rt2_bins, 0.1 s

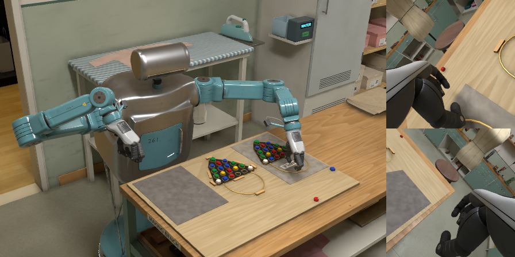R 450 -288 1026, 0 0 -100, 98 20 0, 21, tips 17 21 107, 17 72 108, 6 44 74. L 622 298 882, 0 0 -100, -95 30 0, 22, tips 17 -21 107, 17 -72 108, 7 -44 74. Base. Camera 1648 -902 1842, -72 52 -46, 58 82 1

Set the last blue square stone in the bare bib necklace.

0 128 128 128 128 128 128 198 128 128 128 128 128 128 128 128 128 134 148 128 128 127 127 197 128 128 128 128 128 128 128 128 128 128 128 128
